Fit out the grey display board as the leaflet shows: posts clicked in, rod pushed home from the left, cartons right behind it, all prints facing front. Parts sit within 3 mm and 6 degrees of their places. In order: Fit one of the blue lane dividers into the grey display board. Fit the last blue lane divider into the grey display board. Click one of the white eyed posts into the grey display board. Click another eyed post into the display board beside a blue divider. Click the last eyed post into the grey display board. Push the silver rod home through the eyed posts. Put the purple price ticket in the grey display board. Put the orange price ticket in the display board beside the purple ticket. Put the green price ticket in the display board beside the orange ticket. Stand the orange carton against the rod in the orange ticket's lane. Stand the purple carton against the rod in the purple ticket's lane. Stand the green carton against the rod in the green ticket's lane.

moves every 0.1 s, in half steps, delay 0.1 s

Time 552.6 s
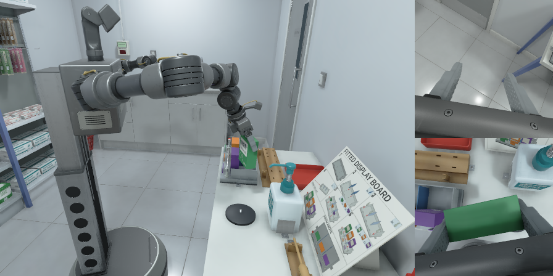C523 R549597459543590509521500402089e491524402 L458586666567572518525500403065e352546662

R506494523500506500500
hold
hold
hold
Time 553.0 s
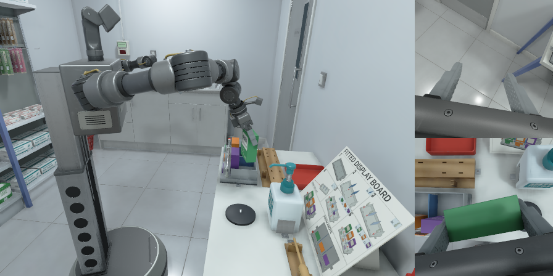C523 R551595468544590506513500401089e495522411 L458586666567572518525500403065e352546662

B500500501
B500500509
B500500523
R498496504 L497500501 B500500541
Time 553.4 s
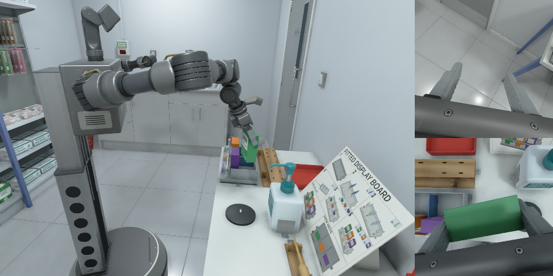C523 R552595468544590506513500401089e495522411 L458586666567572518525500403065e351546662

L494500503 B500500555
R498496508 B500500566
L495500504 B500500571
B500500571
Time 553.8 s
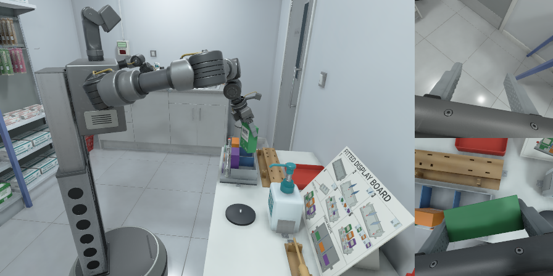C523 R555595490543590511525500403089e507522430 L436586675564572526537501407065e327546656

R498498499 B500500568
R500498497 L500498497 B500500561
B500500550
R500498497 B501500534
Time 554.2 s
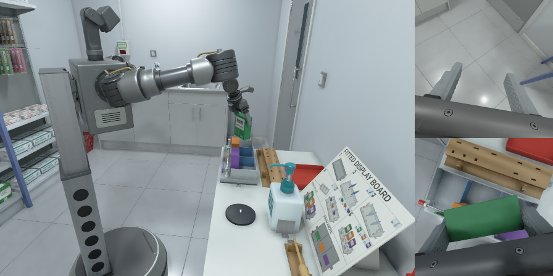C523 R552595531539590520546500411089e519522458 L396586684557572540557500418065e298546644

R500498494 L503500497 B501500517
hold
R503500495 L508498497
hold
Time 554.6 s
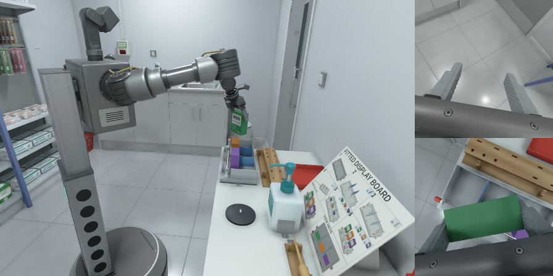C523 R550595542538590523552500414089e522522467 L385586686555572543562500421065e289546638

hold
hold
hold
R499498498
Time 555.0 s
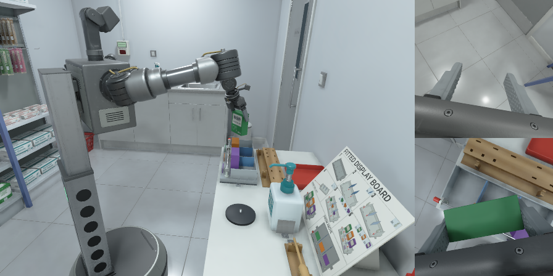C523 R551595542538590523552500414089e522522467 L385586685555572543562500421065e290546639

R500498497
hold
hold
R500498503500504500500
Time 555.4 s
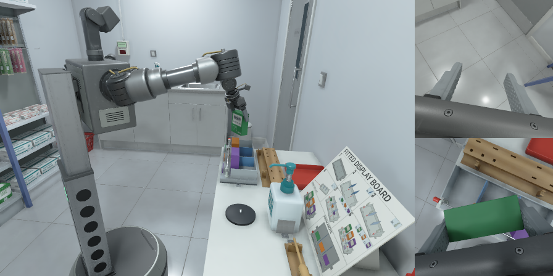C523 R551595541538590523552500414089e522522466 L386586685555572543562500421065e290546639

R499498506500508500500
R500500513500512500500
R502500519500514500500e493484533
R501500527500516500500e490480546
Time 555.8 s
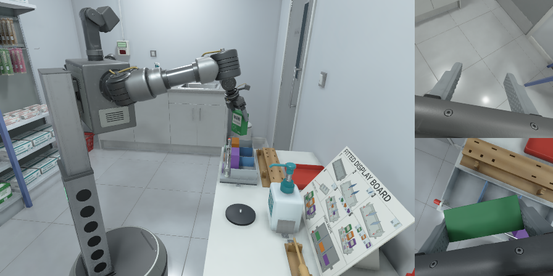C523 R551595543539590521547500412089e522522469 L386586685555572543562500421065e290546639

R502498534502516499500e490484551
R500500548502520499500
R503504559502524499500
R501512566500526500500e473498595
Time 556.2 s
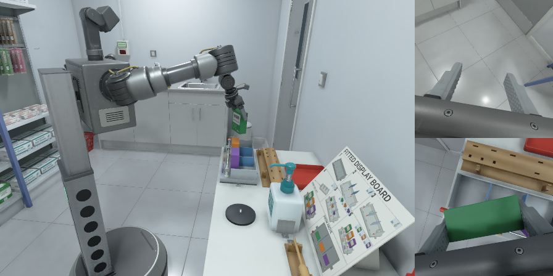C523 R551596550541589517536501407089e520519480 L386586685555572543562500421065e290546639

R500516564500526500500e467498597
R498518558500526497500e467508590
R497526548500524497500e471524582
R496538537499524498500
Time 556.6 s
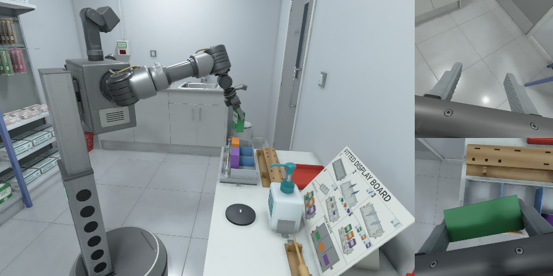C523 R552599563544589509518501402089e514520499 L386586685555572543562500421065e290546639

R495546527499526498500
R495550517500524500500
R496550508500522500500
R497548500499518498500
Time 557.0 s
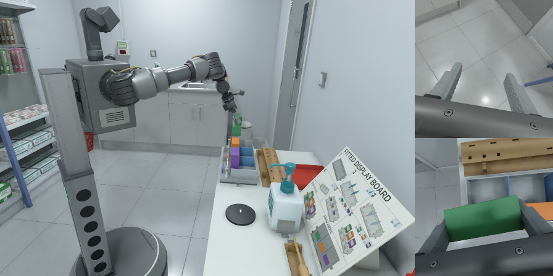C523 R551607569545589501502500400089e508528513 L386586685555572543562500421065e290546639

R497550500500516497500
R499554498502510499500
R499556498500504500500
R500552497
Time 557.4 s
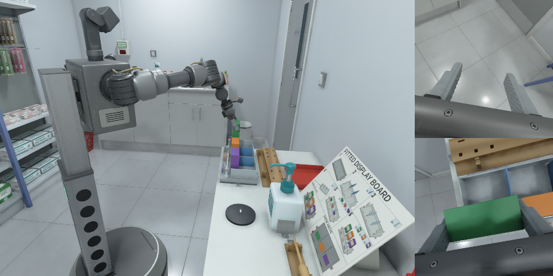C523 R551620570546589495489500401089e506537518 L385586685555572543562500421065e290546639

R500540500
R500522500
hold
hold
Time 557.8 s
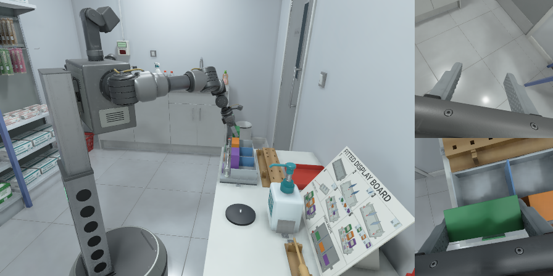C523 R551628569545589494488500401089e505543520 L386586685555572543562500421065e290546639

hold
hold
R499510498
R497522500
R497528500
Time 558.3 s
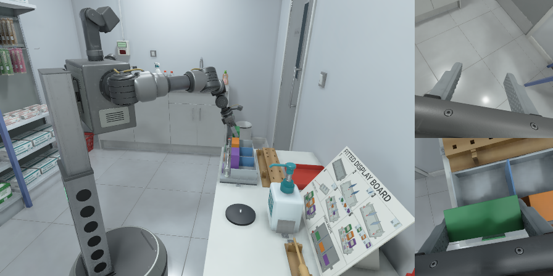C523 R551629569545589495489500401089e505543519 L386586685555572543562500421065e290546639

R500524500
R500520500
R499516498
R499510498
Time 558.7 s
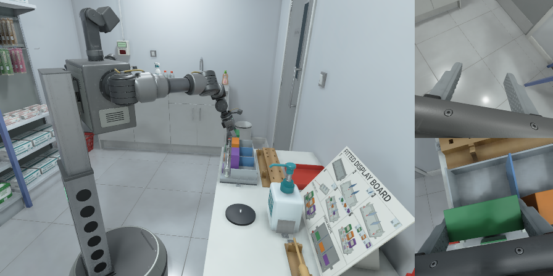C523 R551634570545589495489500401089e505547520 L386586685555572543562500421065e290546639

R500504497500502500513
hold
R499500498500500500500
R500500500
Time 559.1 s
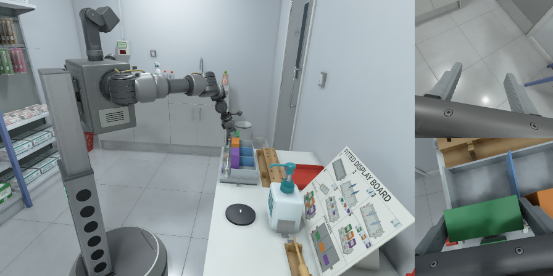C523 R550636569545589494488500401102e504549521 L385586685555572543562500421065e290546639

hold
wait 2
R499486498
R497468500
R497444500
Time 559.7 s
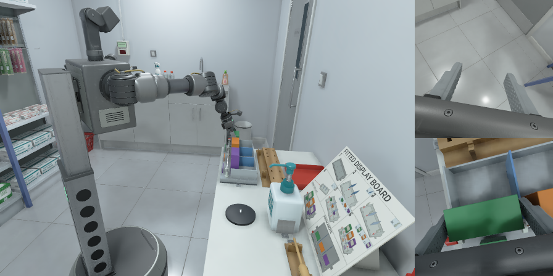C523 R550636569545589494488500401102e505548520 L385586685555572543562500421065e290546639

R493432501
R486430501e502444493
R474438503e498444497
R449444507e490438503
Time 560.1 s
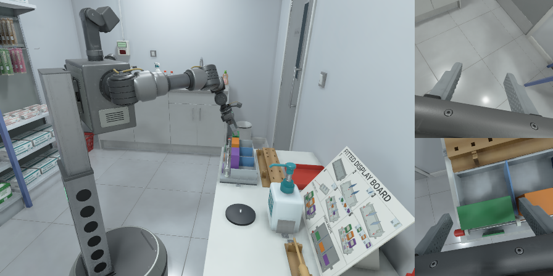C523 R549625570546589495488500401102e506539519 L386586685555572543562500421065e290546639

R426448510e482436509
R418454509e476436514
R422460508e470436516
R441470506e469448519
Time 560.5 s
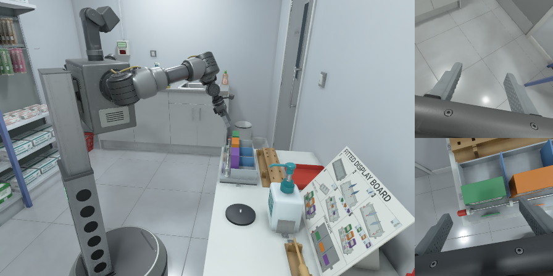C523 R536612571546589495489500401102e503526520 L385586685555572543562500421065e290546639

R458480505e476462514
R480492501e486480508
R494498499
hold
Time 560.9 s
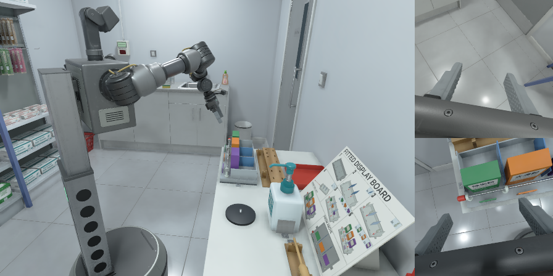C523 R527607572546589495488500401102e498518523 L385586685555572543562500421065e290546639

hold
R507504487500500500497
R516510472
R530520451
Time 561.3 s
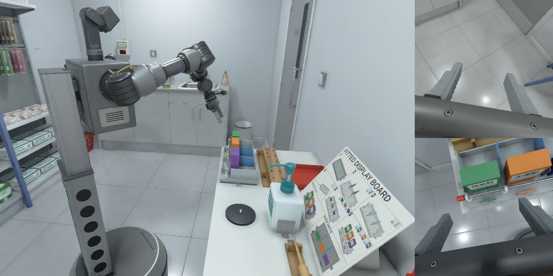C523 R527608572546589494488500401102e498518522 L386586685555572543562500421065e290546639

R539526433
R545532421
R546532420
R545530421
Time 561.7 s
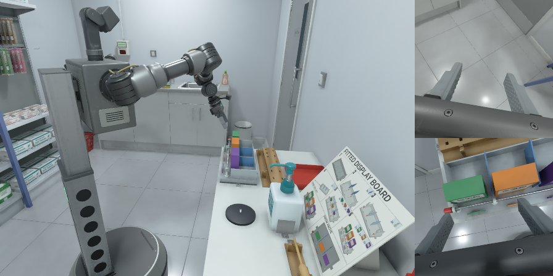C523 R534613559546589494488500401099e507519512 L386586685555572543562500421065e290546639

R541528426e534508437
R534522443
R525514460
R512508480e513512477
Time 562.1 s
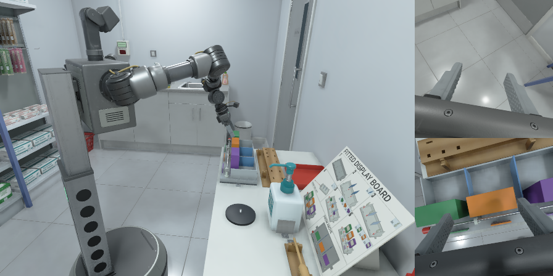C523 R542618546546589494488500401099e514521500 L385586685555572543562500421065e290546639

hold
hold
hold
R500510500
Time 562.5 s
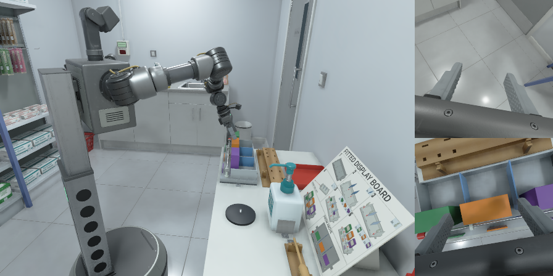C523 R544620542546589494488500401099e516523497 L385586685555572543562500421065e290546639

R504522499
R506532501
R506534501e506530501
R504532499e508534497
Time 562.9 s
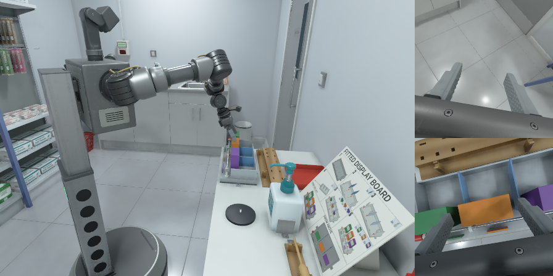C523 R545623542546589494488500401099e516526497 L385586685555572543562500421065e290546639

R503526498e508534494
R502524499
R503520500
R500512500
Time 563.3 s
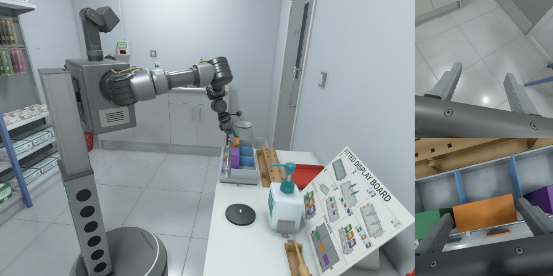C523 R546629542546589494488500401099e517532497 L385586685555572543562500421065e290546639

R500504500
hold
R502500499501500502497
hold
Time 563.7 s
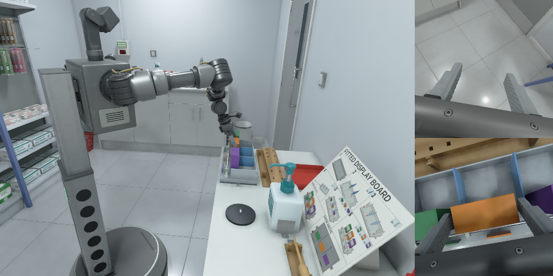C523 R546631542546589494488500401099e517533497 L385586685555572543562500421065e290546639

R500500500500500500500
R499500498500500500497
R499500498500500500497
R500498500500500500497
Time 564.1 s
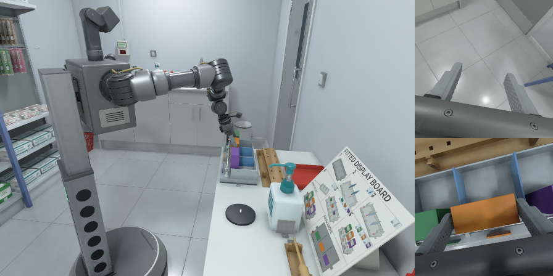C523 R546631542545589495488500401094e517533497 L386586685555572543562500421065e290546639

R500500500500500500497
R500500500500500500497
hold
R500500500500500500497
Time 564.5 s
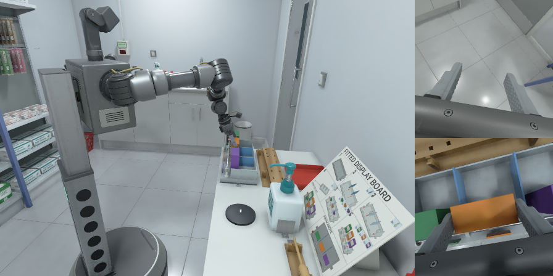C523 R546631542545589495488500401090e517533497 L385586685555572543562500421065e290546639

hold
hold
R500500500500500500497
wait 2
R500496497
R499494493
R500492487
R499496483
R500500487
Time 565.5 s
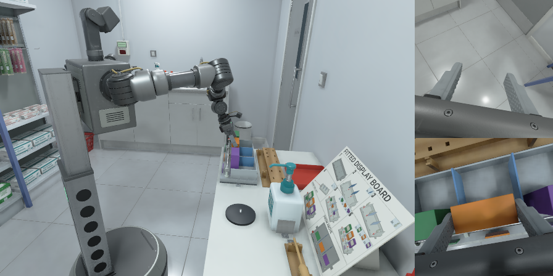C523 R546630541545589495488500401089e518533495 L386586685555572543562500421065e290546639

R499504493
hold
R499502498500500500513
hold
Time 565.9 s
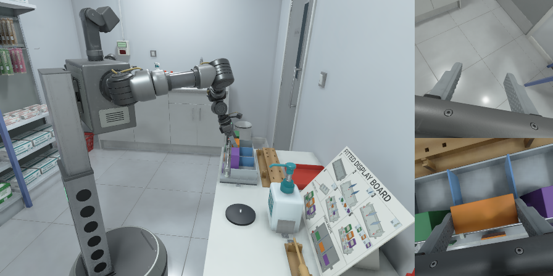C523 R546631539545589495488500401089e518533494 L386586685555572543562500421065e290546639

hold
hold
hold
hold
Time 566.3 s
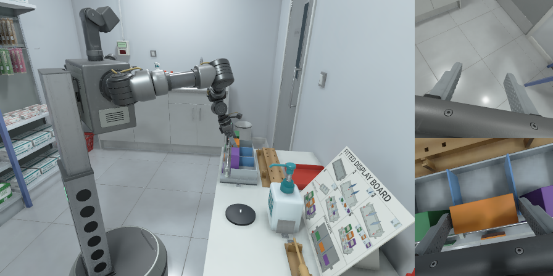C523 R546631539545589495488500401102e518533494 L385586685555572543562500421065e290546639

R497482500
R497462500
R493444501
R484436502
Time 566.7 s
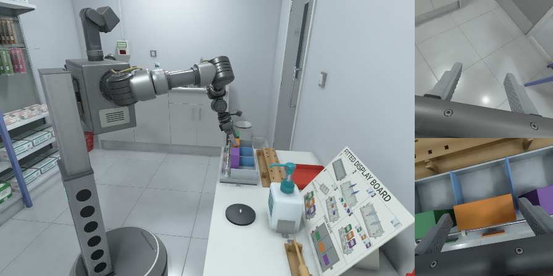C523 R545626539545589495488500401102e518531493 L386586685555572543562500421065e290546639

R458434505
R433438509e476434521
R416448510e467430536
R412452511e459430542
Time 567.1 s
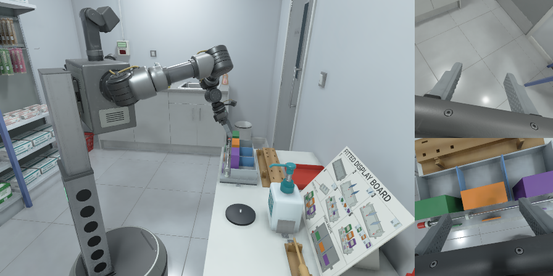C523 R536613540545589495489501401102e516521494 L386586685555572543562500421065e290546639

R427464507e463444537
R450476504e471462528
R476490501
hold
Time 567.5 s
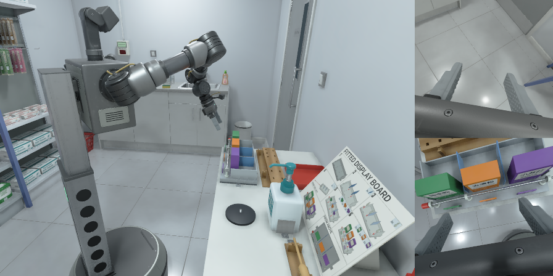C523 R522606542546589495489500401102e509509501 L385586685555572543562500421065e290546639

hold
hold
hold
hold
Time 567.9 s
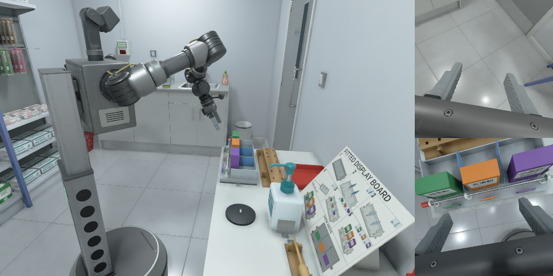C523 R522607542545589495488500401102e509508501 L386586685555572543562500421065e290546639

hold
hold
hold
hold
hold
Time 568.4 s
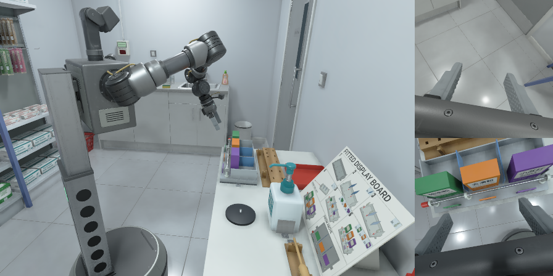C523 R522607542545589495488500401102e509508501 L386586685555572543562500421065e290546639

hold
hold
hold
hold
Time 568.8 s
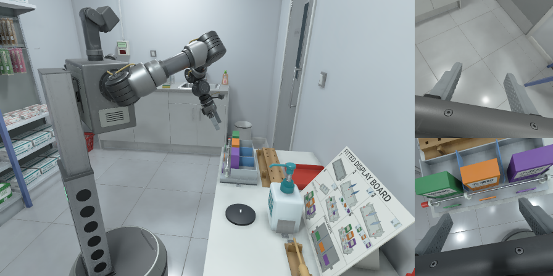C523 R522607542545589495488500401102e509508501 L385586685555572543562500421065e290546639

hold
hold
hold
hold
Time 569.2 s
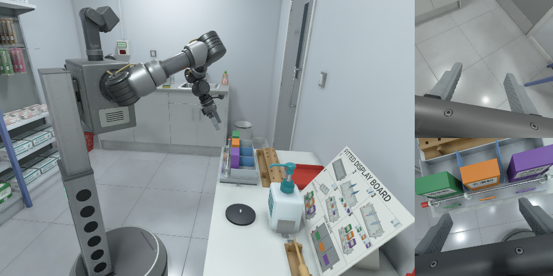C523 R522607542545589495488500401102e509508501 L385586685555572543562500421065e290546639

done
